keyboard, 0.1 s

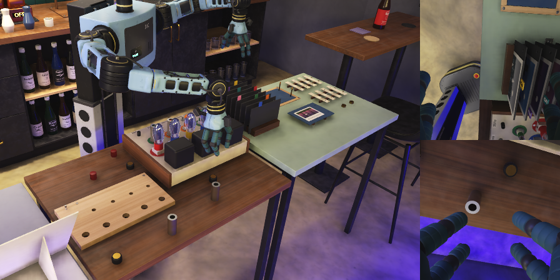R 76 760 1145, 11 99 -7, 57 0 82, 42, tips 19 -29 131, 19 29 131, -19 29 131, -19 -29 131. L 160 647 1792, 0 100 0, 69 0 -73, 112, tips 19 66 131, 19 -66 131, -19 -66 131, -19 66 131. Base. Camera 952, 4 54 84, 100 -7 0

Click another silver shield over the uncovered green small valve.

R> a2 f18 s7 x1
